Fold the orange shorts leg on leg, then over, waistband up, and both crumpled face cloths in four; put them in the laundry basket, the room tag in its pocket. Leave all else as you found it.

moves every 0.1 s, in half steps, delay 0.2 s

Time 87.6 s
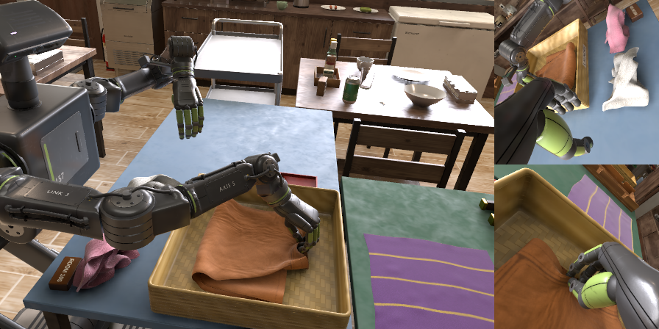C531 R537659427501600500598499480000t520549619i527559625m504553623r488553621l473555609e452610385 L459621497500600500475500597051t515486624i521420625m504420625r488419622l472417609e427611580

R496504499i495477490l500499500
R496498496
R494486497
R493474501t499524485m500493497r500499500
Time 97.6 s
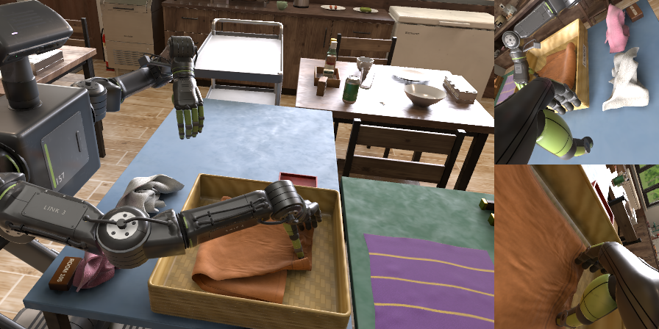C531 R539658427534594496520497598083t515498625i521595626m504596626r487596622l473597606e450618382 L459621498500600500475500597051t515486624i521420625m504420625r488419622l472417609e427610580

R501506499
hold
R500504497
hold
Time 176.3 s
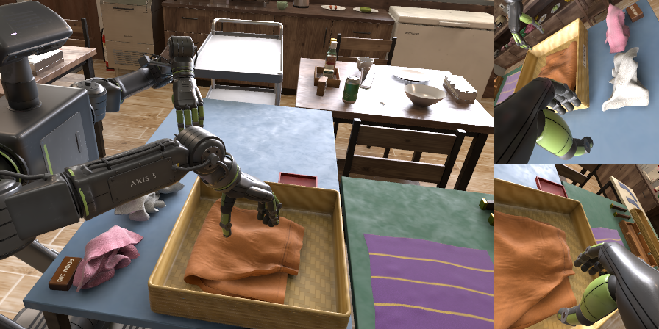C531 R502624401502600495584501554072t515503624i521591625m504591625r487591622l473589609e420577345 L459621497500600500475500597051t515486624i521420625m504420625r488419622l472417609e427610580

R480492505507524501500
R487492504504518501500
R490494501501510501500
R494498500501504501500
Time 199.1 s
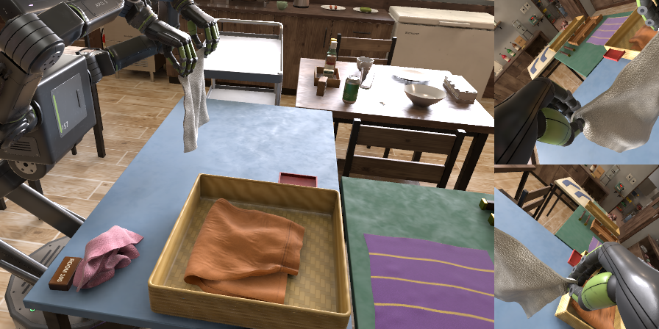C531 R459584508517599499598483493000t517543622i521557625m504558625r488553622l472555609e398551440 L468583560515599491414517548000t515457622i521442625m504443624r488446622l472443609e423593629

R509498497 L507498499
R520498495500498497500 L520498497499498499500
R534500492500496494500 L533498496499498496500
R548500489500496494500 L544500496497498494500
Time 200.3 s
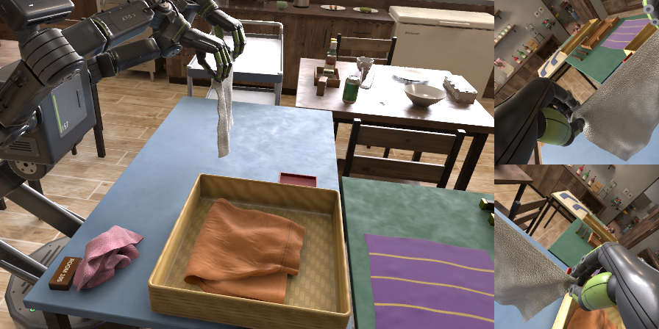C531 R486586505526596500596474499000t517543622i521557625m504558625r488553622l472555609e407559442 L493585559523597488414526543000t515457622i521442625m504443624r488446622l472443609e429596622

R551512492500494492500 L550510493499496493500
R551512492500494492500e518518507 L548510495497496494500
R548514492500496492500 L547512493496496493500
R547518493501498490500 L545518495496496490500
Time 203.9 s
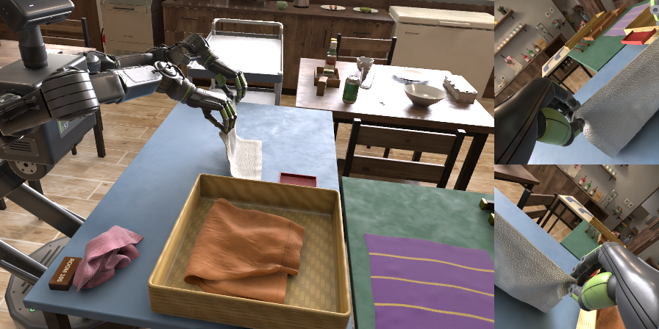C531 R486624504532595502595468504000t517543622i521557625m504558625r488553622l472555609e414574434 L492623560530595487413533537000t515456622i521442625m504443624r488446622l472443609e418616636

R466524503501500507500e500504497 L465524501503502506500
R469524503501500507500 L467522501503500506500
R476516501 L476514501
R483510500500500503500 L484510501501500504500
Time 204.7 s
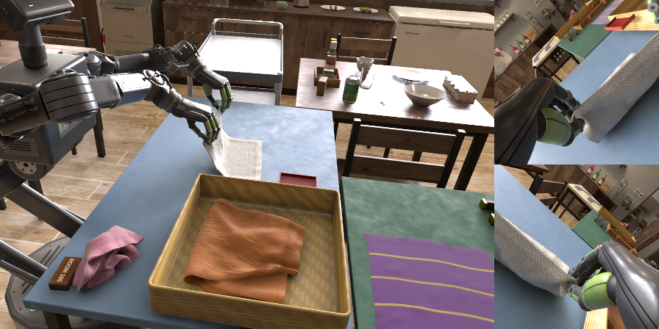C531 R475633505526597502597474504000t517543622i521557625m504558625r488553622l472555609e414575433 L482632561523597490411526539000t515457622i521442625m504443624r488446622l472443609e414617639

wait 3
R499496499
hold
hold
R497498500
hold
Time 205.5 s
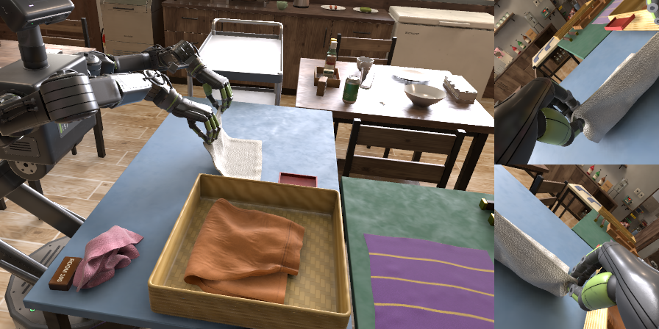C531 R475633506526597502597474504000t517543622i521557625m504558625r488553622l472555609e414575433 L482632561523597490411526539000t515457622i521442625m504443624r488446622l472443609e414617639

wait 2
R503498497 L503498497
R510498496500500503500 L507498496501500501500e506494497
R520500495500498506500 L516500496503500506500
R530502493499498507500 L523502495504500507500
R537504492499498510500 L530504493506500509500
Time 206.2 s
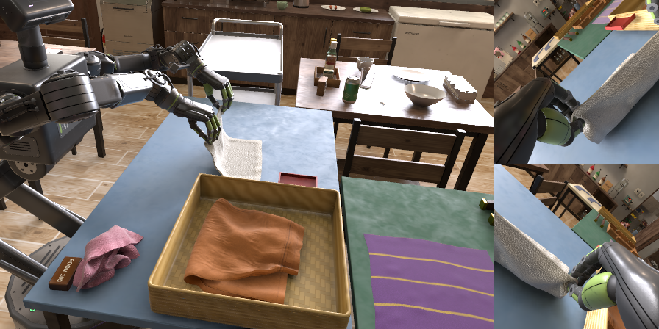C531 R477633505524597501597476504000t517543622i521557625m504558625r488553622l472555609e414576433 L483632560522597490411525539000t515457622i521442625m504443624r488446622l472443609e416616638

R541506493500498511500 L533506493504500510500
R541508493500498511500e513508516 L534508495504500510500
R538508493500498511500 L534510495504500510500
R538512493500498508500 L531512495506498509500
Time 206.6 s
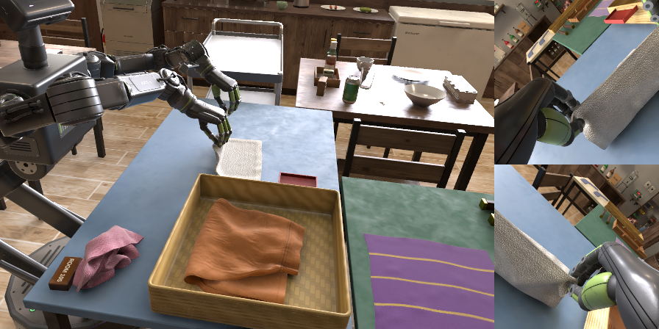C531 R485634504517599501598483506000t517543622i521557625m504558625r488553622l472555609e417578436 L490634559515599493410517540000t515457622i521442625m504443624r488446622l472443609e421616633

R538518493500498508500 L531516495506498509500
R537522495500498508500 L531522495504498507500
R534524495500498508500 L531524495503498509500
R534526495500498508500 L528526495503500509500
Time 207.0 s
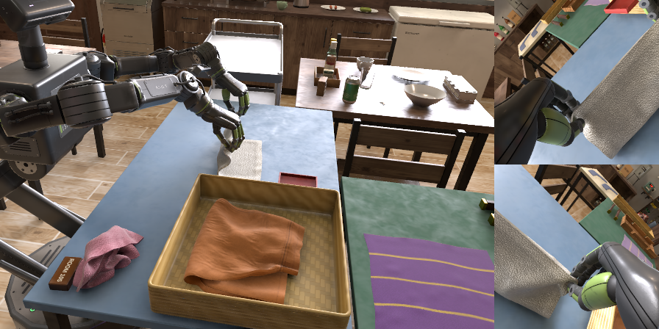C531 R494638503509600501599491507000t517543622i521557625m504558625r488553622l472555609e420582439 L497637559508600497408509539000t515457622i521442624m504443624r488446622l472443609e427617627

R534526495500498508500 L528528495504500507500
R531526495500498508500 L528528495504498507500
R531526495499498507500 L528526495504498507500
R530528496499498507500 L527526496504498507500
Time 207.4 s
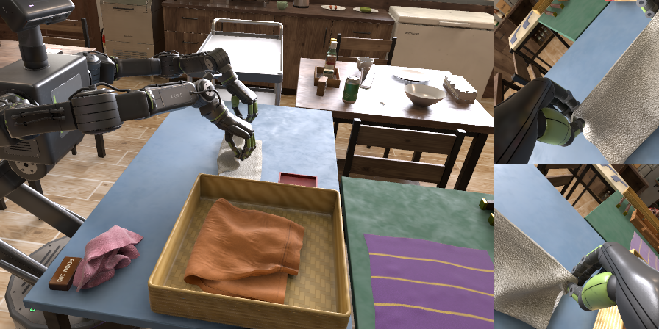C531 R501644503502600501600498509000t517543622i521557625m504558625r488553622l472555609e424588444 L504644558502600499408502539000t515457622i521442624m504443624r488446622l472443609e431618621

R530530496500498506500e517526531 L525528497503498506500
R528530495500500506500 L524530496503498506500
R528530495500500506500 L526530495503500506500
R524528496500498506500 L523526495503500506500
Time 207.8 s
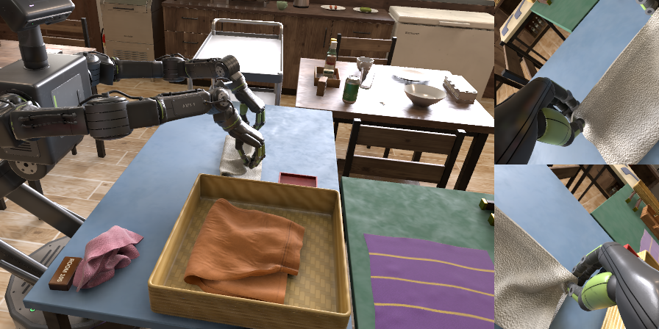C531 R508651502496600500599504511000t517543622i521557625m504558625r488553622l472555609e427593450 L510650558496600501407496538000t515457622i521442624m504443624r488446622l472443609e434619616

R520524497499498504500 L518522496503498503500
R513516499 L511514497501498501500l500501500
R507508499500500500500 L506508500
hold
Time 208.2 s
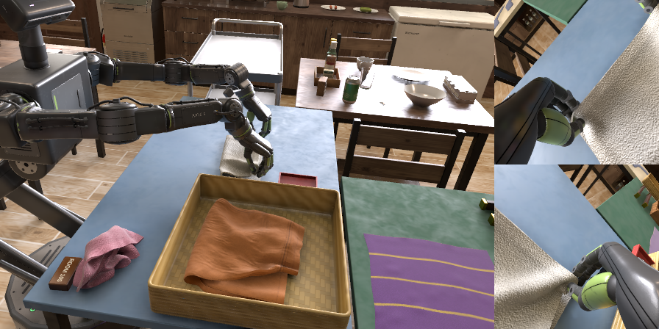C531 R513657501492600499599508511000t517543622i521557625m504558625r488553622l472555609e429599456 L515656557492600503407492537000t515457622i521442624m504443624r488446622l472443609e436620611

hold
R497498497 L497498497
hold
hold
hold
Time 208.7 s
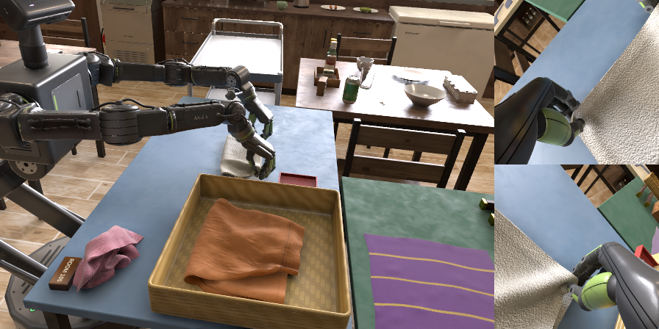C531 R514658501492600499599508511000t517543622i521557625m504558625r488553622l472555609e429600457 L515657557492600503407492537000t515457622i521442624m504443624r488446622l472444609e436621610

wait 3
R499498499
R500498497 L500498500
R500498497501500501500 L503498500
R501498496 L507498499
R504498496t499505498i499494498m500498499r500501500l500502500 L507498499t501495498i500505499m500501500r500499500l500498500
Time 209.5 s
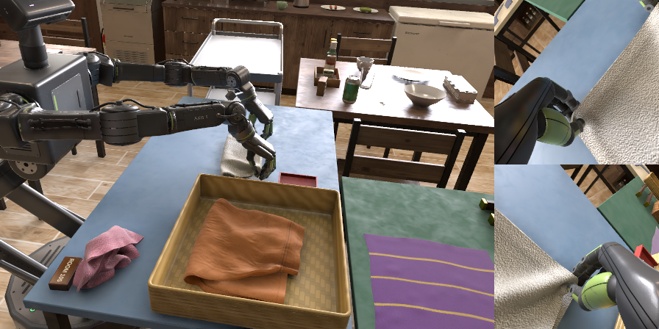C531 R514658501492600499599508511000t517543622i521557625m504558625r488553622l472555609e430600457 L516657557492600503407492537000t515457622i521442624m504443624r488446622l472444609e437621610

R506498497t498496501i500501499m500502500r500507500l500507500 L507498499t501505501i500499500m500497501r500494500l500494500
R504498499t498489502i500505500m500505501r500508500l501507500 L507496499t500511502i500495500m500494501r500492500l500493500
R506496497t498486503i500507501m500507501r500509500l500508500 L509496497t500514502i500493500m500492501r500491500l501492500
R506496497t499488502i500507501m500506501r500507500l500508500 L507496496t500512502i500493501m500494501r500493500l500493500
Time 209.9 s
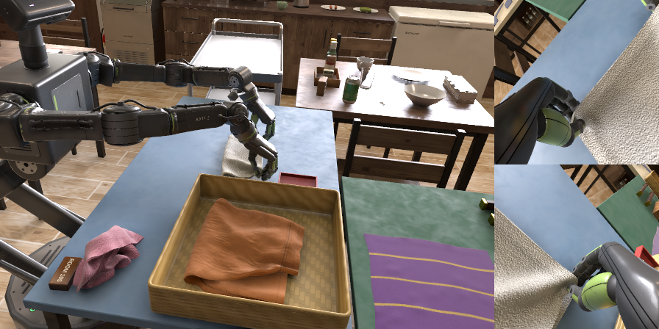C531 R516658501491600499599509511006t516539623i521559624m504560625r488559622l472560609e430601459 L518657557492600503407491537005t515461623i521441624m504441625r488441621l472439609e437621608

R504496499i500506500m500505500r500507500l500508500 L504496496t500508501i500494501m500494500r500494500l500493500
R503496500t500496500i500504500m500504500r500505500l500506500 L503494497t500505500r500496500l500495500
R501494499t500497500i500504500m500504500r500504500l500504500 L501494499t500504500i500495500m500495500r500495500l500495500
R499492499500496497500t500496500i500504500m500504500r500504500l500504500 L500492500t500503500l500496500
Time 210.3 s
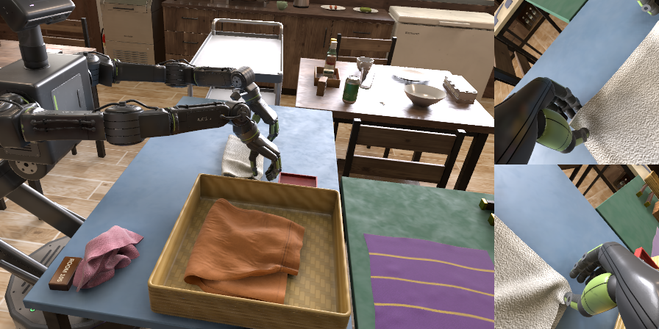C531 R517658501491600500599509511025t515527625i521567625m504567625r488567622l472569609e430602461 L519657557492600503407492537025t515473624i521433625m504433625r488432621l472431609e438620607

R496482499500492494500t500495500i500504500m500504500r500504500l500504500 L497484500500502497500t500503500i500496500m500496500r500496500l500496500
R490452501501486493500t500495500i500504500m500504500r500505500l500505500 L493458504499504493500m500498500r500498500
R483426506501480490500t500495500i500504500m500504500r500504500l500504500 L487436510496504490500t500503500i500498500m500498500r500498500l500498500e491476528
R479430507501476490500t500496500i500504500m500504500r500504500l500504500e490466467 L483432514496504490500
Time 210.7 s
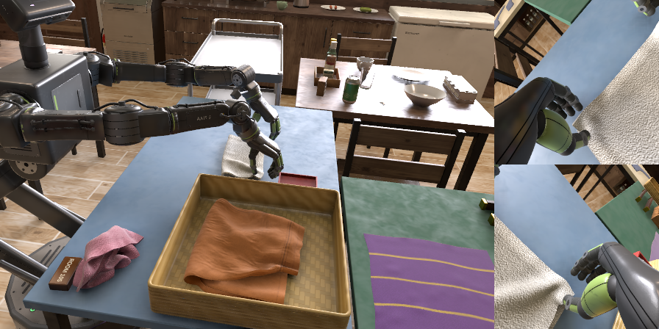C531 R517654501494600499598506517035t515522625i521572625m504572625r488572622l472574609e430600458 L519653557494600503408494538033t515477624i521429625m504429625r488428622l472426609e438619608

R479454507501472490500t500496500i500504500m500504500r500503500l500503500e492478469 L481444515496506493500l500499500
R483474508500470494500 L484458515499508496500
R484488513499468496500t500497500i500503500m500502500r500503500l500503500 L483468514500508500500m500499500l500499500
R484492515499466496500 L483470514500508500500
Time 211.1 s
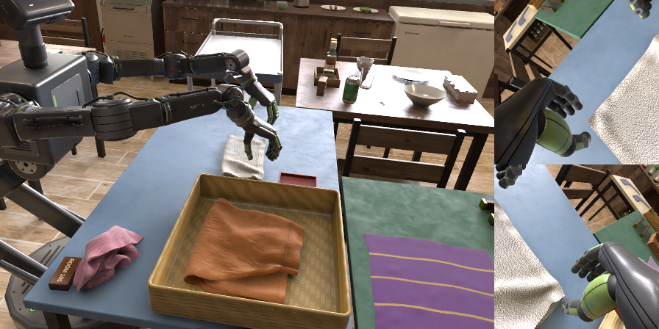C531 R514643503501600499593499537044t514517625i521576625m504577626r488576622l472578609e428594451 L516641561500600500409500542036t515479624i521427625m504428625r488427622l472425609e435614614

R481492515499464496500t501497500i500502500m500502500r500503500l500503500 L480470514500508500500t500501500i500499500r500499500
R481492518497464497500 L477470517500508500500
R483492520497466497500t500498500i500502500m500503500r500502500l500502500 L477472517500508500500l500499500
R483494522499466496500 L477474517500510500500
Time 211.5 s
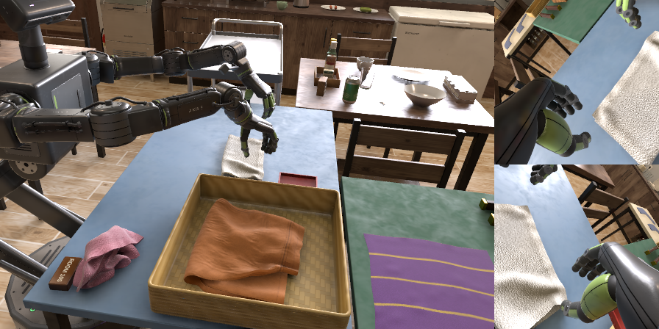C531 R511641507504600498580498559049t515515625i521579625m504579626r488580622l472582609e428597449 L512636564500600500412500547038t515479624i521427625m504427625r488426622l472424609e433613618

R483494522499466496500t500498500i500503500m500502500r500502500l500502500 L476476515500510500500m500499500
R483494525497464497500i500502500 L474478517500508500500
R483494528497464497500t500497500i500503500m500502500r500503500l500502500 L472480520501508501500t500501500i500499500r500499500
R483496531497466497500 L472482520501508501500
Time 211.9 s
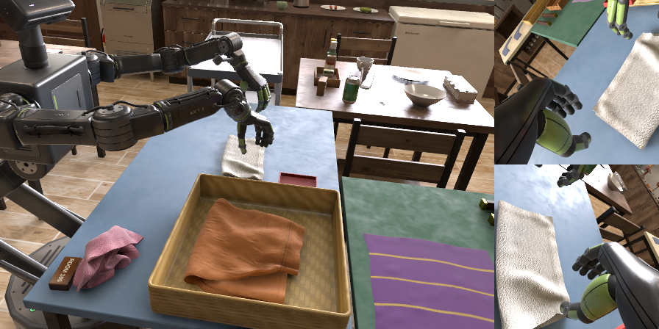C531 R508640512507600498562497578053t515513625i521581625m504581626r488581622l472584609e428599451 L508631568501600500415501553038t515480624i521426625m504426625r488426622l472424609e430612622

R483496531499466496500t500497500i500502500m500503500r500503500l500502500e508504528 L470482518499508501500l500499500
R483496534499464496500e505500534 L469484520499508501500
R483496534499466496500t500498500i500502500m500503500r500502500l500502500e507504538 L467486521500508500500t501501500m500499500
R481496538497466497500t500498500 L466490522500508500500
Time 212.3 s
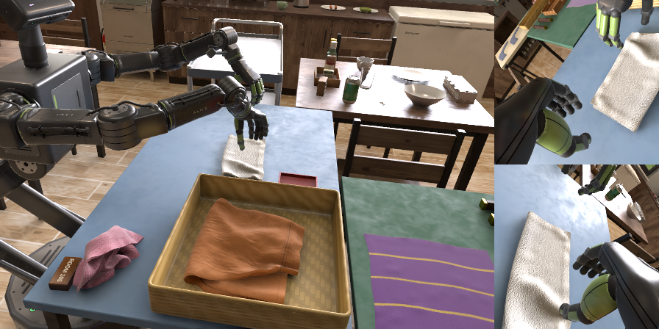C531 R505640519510599499540497592059t515510625i521583625m504584626r488585622l472586609e430600457 L502628572500600500419500558040t514480624i521426625m504426625r488425622l472423609e427611627

R481496538497466497500t500498500i500502500m500502500r500502500l501502500 L466490522500508500500
R484498535499468496500 L466492520500508500500
R486498531500474497500t500499500i500501500 L470494518500508500500i500499500r500499500
R489498523499482499500i500501500 L477496511
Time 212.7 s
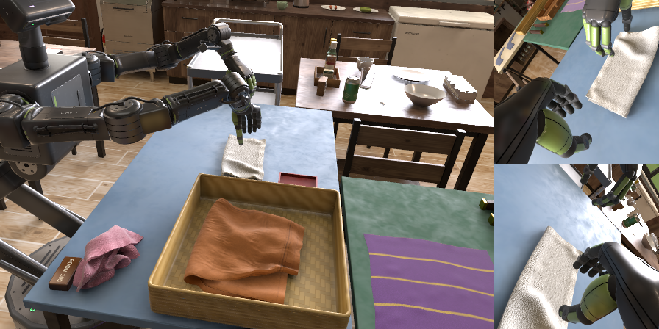C531 R502640527513599500516497599063t515508625i521586625m504586626r488587622l473589609e430602466 L495626577500600500422500563041t515481624i521426625m504425625r488425622l472423609e422612633

R493498513499488499500 L486498506501502501500
L493498501
hold
R497498497
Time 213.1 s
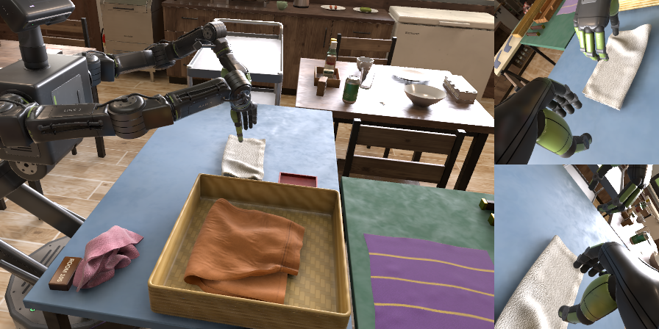C531 R500640531514599501506498600064t515508625i521586625m504586625r488587622l473589609e430602472 L492626580500600500424500565041t515481624i521425625m504425625r488424622l472423609e420612635

hold
hold
R497504497
R499512499500500497500
R499524499499500496500
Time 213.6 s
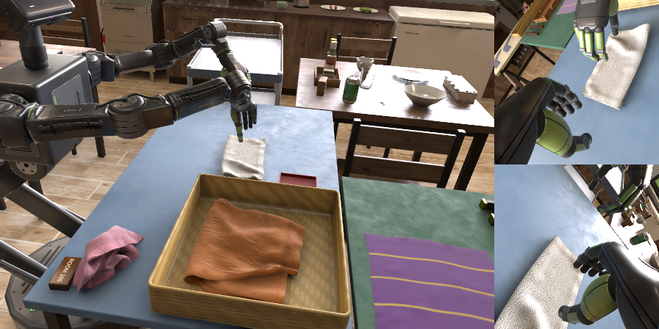C531 R501640531514599501506498600064t515508625i521586625m504586625r488587622l473589609e430602471 L492626579500600500424500565041t515481624i521425625m504425625r488424622l472423609e420612635

R500534500500502494500
R501544501500502494500
R503548500499502493500
R503546500500502492500
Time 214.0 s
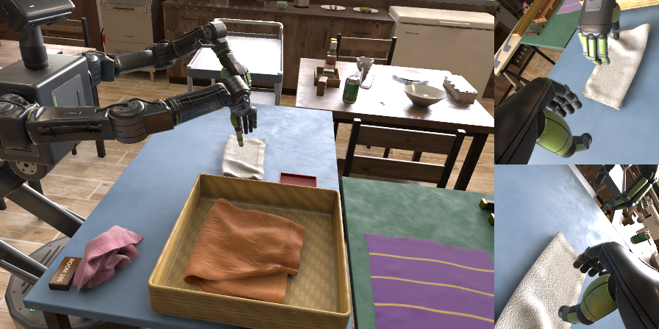C531 R501646531517599501507498600064t515508625i521586625m504586625r488587622l473589609e431606468 L492626579500600500424500565041t515481624i521425625m504425625r488424622l472423609e420612635

R501540499501502493500
R499528499500500494500e500514494
R499516499e500504500
R499506501e500498506
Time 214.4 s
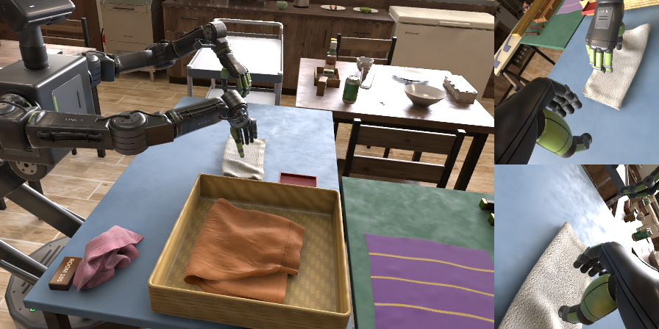C531 R502656532522598500508498600064t515508625i521586625m504586625r488587622l473589609e431611466 L492626579500600500424500565041t515481624i521425625m504425625r488424622l472423609e419611635

Re499500504
hold
hold
hold
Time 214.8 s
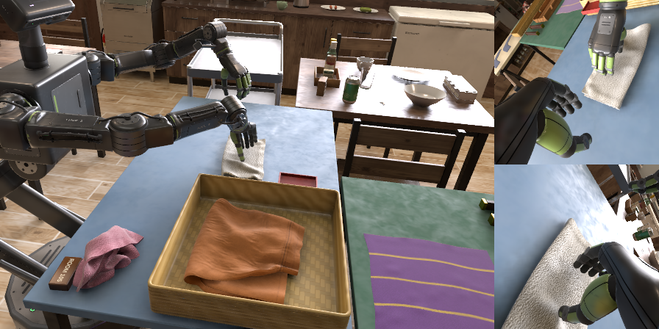C531 R503658532523597500508498600064t515508625i521586625m504586625r488587622l473589609e431611466 L492626580500600500424500565041t515481624i521425625m504425625r488424622l472423609e420612635

R497500497
R499502499
R499504499
R499504499
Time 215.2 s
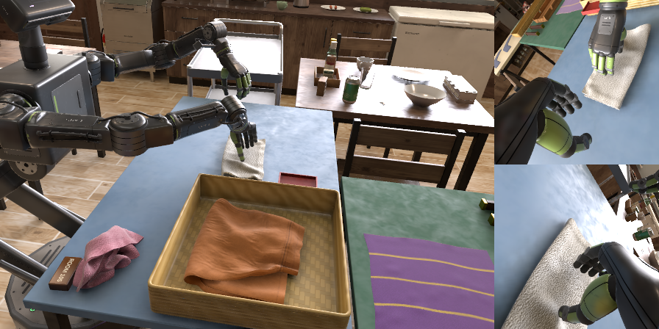C531 R503658532523597500508498600064t515508625i521586625m504586625r488587622l473589609e431611466 L492626579500600500424500565041t515481624i521425625m504425625r488424622l472423609e420612635

R499504499
R499504499
R499504499
R500504497
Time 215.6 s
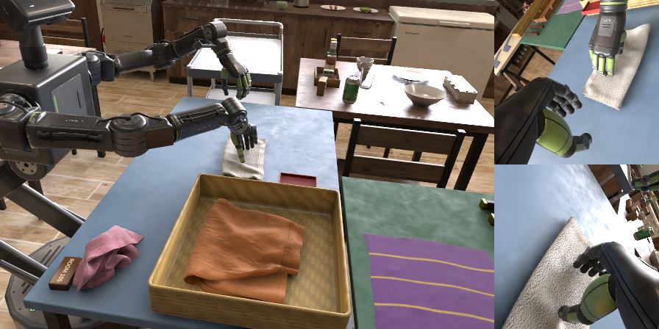C531 R503659532523597500508498600064t515507625i521586625m504586625r488587622l473589609e431612466 L492626579500600500424500565041t515481624i521425625m504425625r488424622l472423609e420612635

hold
R499502499
R499504499
Rt500499499
hold
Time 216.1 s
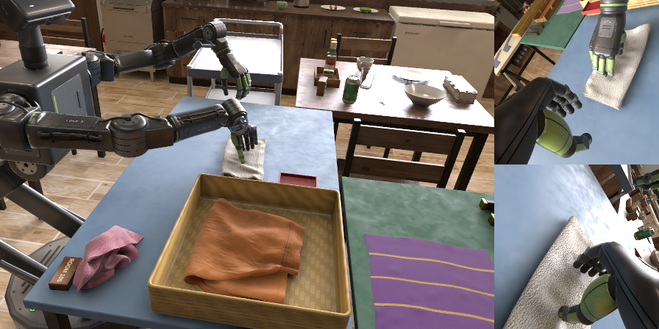C531 R503660532523597500508498600065t515507624i521586625m504586625r488587622l473589609e431612467 L492626579500600500424500565041t515481624i521425625m504425625r488424622l472423609e420612635

Rr500497500l500497500
R499504499t501508500i500495500m500497499r500493500l500493500
Rt501516500i500491500m500495499
Rt501521499i500488500m500493500r500495500l499496499
R497504497t501518498i500489499m500494500r500496500l500497500
R497506497t501510499i500491499m500494500r500494500l500494500
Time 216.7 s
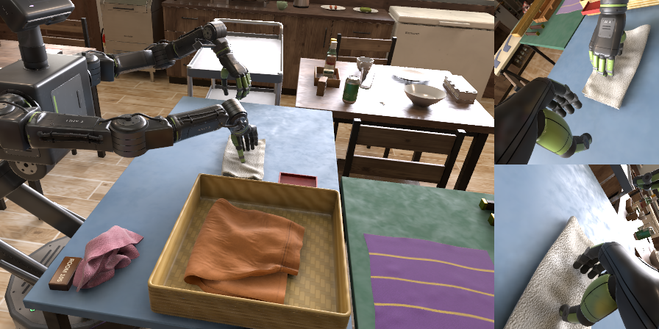C531 R503660532523597500508498600052t515515624i521582625m504583625r488581622l473582609e431612467 L492626579500600500424500565041t515481624i521425625m504425625r488424622l472423609e420612635

Rt501503500m500495500r500493500l500494500
Rt501497501i500498500m500497500r500497500l500497500
Rt500491501i500503500m500501500r500503500l500503500
Rt500487502i500506501m500504501r500506500l500506500
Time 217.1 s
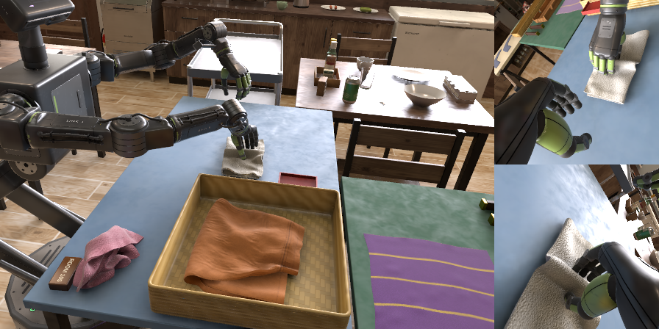C531 R503660532523597501508498600032t515528623i521573625m504575625r488574622l473575609e431613467 L492626579500600500424500565041t515481624i521425625m504425625r488424622l472423609e420612635

Rt500488501m500504500
Rt501489501i500506501l500503500
Rt501492500m500501500
Rt502493500i501504500
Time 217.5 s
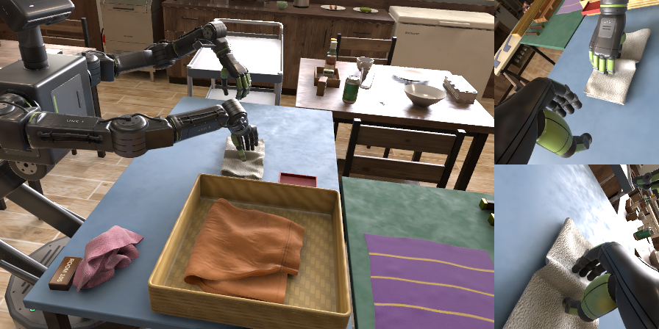C531 R503660532523597500508498600045t514518624i521577625m504579625r488579622l473581609e431613467 L492626579500600500424500565041t515481624i521425625m504425625r488424622l472423609e420612635

Rt502499500i501501500r500497500l500496500
Rt502509500i500496500m500498500r500495500l500494500
R497504497t502517498i500492499m500496499r500495500
Rt502522497i500490499m500495499
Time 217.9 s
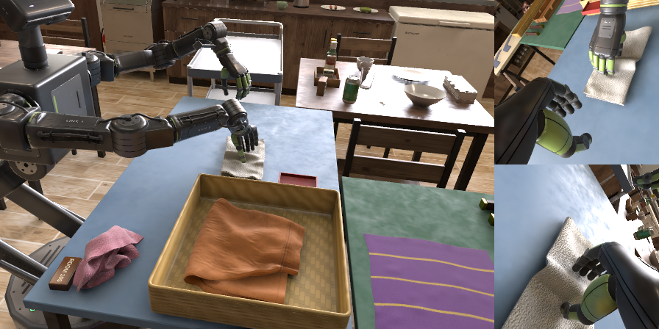C531 R503660532523597500508498600051t514513624i521579625m504579625r488578622l473579609e431613467 L492626579500600500424500565041t515481624i521425625m504425625r488424622l472423609e420612635

Rt502518497i500490499m500495499r500497500l500497500
Rt501512498i500492499m500495500r500496500l500496500
R497504497i500493499m500495500r500494500l500494500
R497506497t500501500i500495500m500496500r500494500l500495500
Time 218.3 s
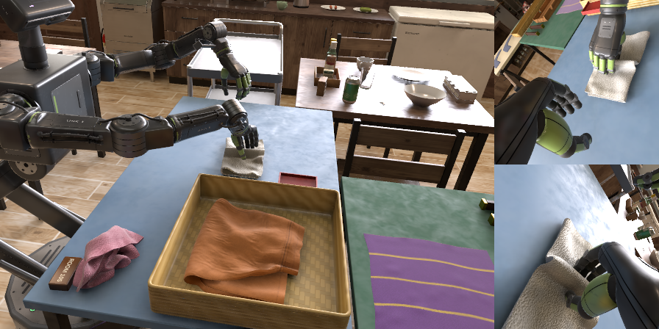C531 R503660532523597500508498600022t516534621i521569624m504574624r488573622l472575609e431613467 L492626579500600500424500565041t515481624i521425625m504425625r488424622l472423609e420612635

Rt500497501i500497500r500495500l500495500
Rt500496502i500499501r500496500l500496500
Rt500496502m500499501
Rt500495502i501501501m500500501r500500499l501500500
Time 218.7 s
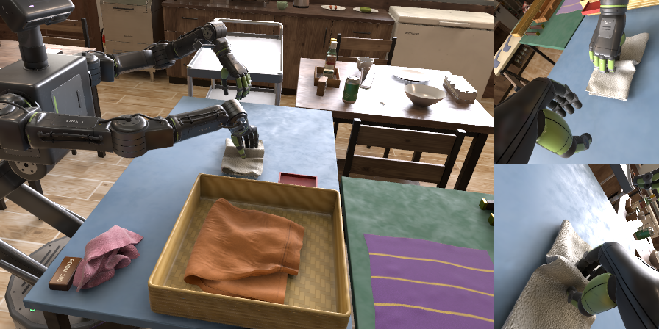C531 R503660532523597501508498600017t516536622i520566624m504569624r488566622l472568609e431613467 L492626579500600500424500565041t515481624i521425625m504425625r488424622l472423609e420612635

Rt500493502m500498501r500503500l500503500
R499506496t500500501i500499500m500499500r500499500l500498500
Rt501506498i500496499m500498499
Rt501514496i500492498m500497498r500496500
Rt502515495i500491498m500496499l500498500
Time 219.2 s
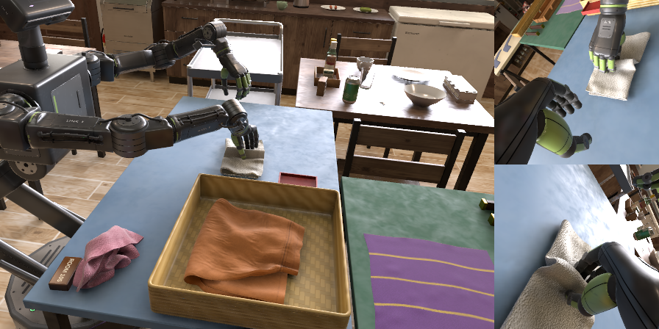C531 R503660532523597501508498600020t515532624i521566625m504568625r488565622l472567609e431613467 L492626579500600500424500565041t515481624i521425625m504425625r488424622l472423609e420612635

R497504497
Rr500499500
Ri500492498m500498499r500499500l500499500
Rt501510497r500498500
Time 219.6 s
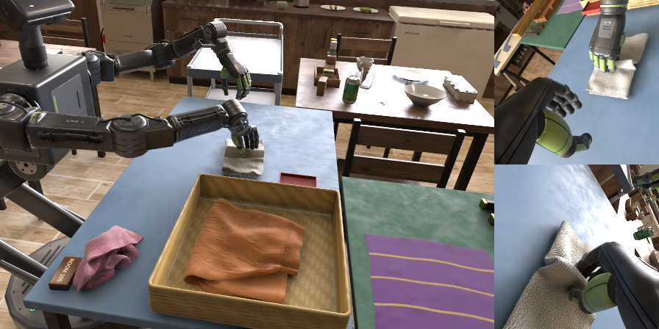C531 R503660532523597501508498600009t515540622i521563624m504564624r488561622l472563609e431613467 L492626579500600500424500565041t515481624i521425625m504425625r488424622l472423609e420612635

R497506497m500498500l500499500
Rm500498500
Rt502510496i500492498l500499500
Rt502511496i500491498m500497499r500499500l500499500
Rl500499500
Rl500499500
Rr500499500l500499500
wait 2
R496500496t502512496
R496490496
R497474497499502501500
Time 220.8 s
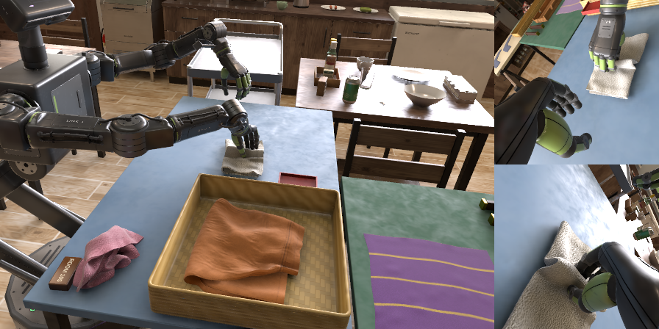C531 R503660532523597501508498600008t515540622i521562625m504563624r488559622l472561609e431613467 L492626579500600500424500565041t515481624i521425625m504425625r488424622l472423609e420612635

R496458499i499491497m500497499r500499500l500499500
R496444499499502501500
R496438499499504504500
R497438500
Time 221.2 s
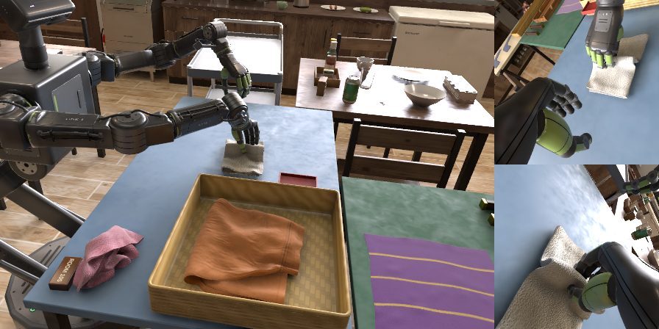C531 R503653532522598499509499600007t515540622i521562625m504562624r488559622l472560609e431608467 L492626579500600500424500565041t515481624i521425625m504425625r488424622l472423609e420612635

R497440500500502503500
R496444499497504503500
R496446499497504503500
R497450497500502503500
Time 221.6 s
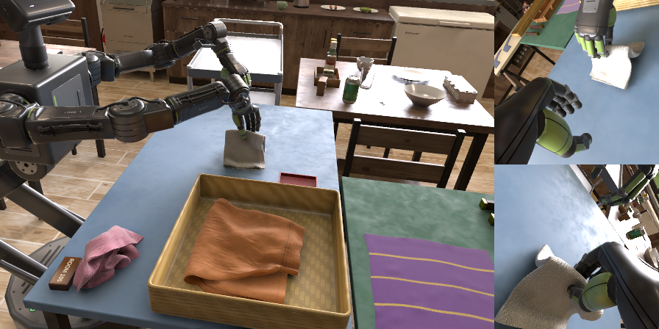C531 R503640532519598498512500599007t515540623i521562625m504562624r488559622l472560609e430602471 L492626579500600500424500565041t515481624i521425625m504425625r488424622l472423609e420612635

R497454497500504503500
R497456497501512501500e496470504
R497460491504520501500
R497460483507526501500
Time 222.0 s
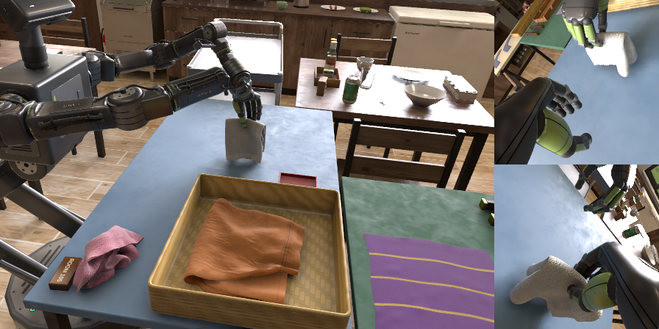C531 R503631532517599497516500599007t515540623i521562625m504562624r488559622l472560609e429596474 L492626579500600500424500565041t515481624i521425625m504425625r488424622l472423609e420612635

R497462477507528501500i500491498
R499462473508530500500
R497464469508530500500t502512495r500499500
R499466462507528501500i499491497m500497499l500499500
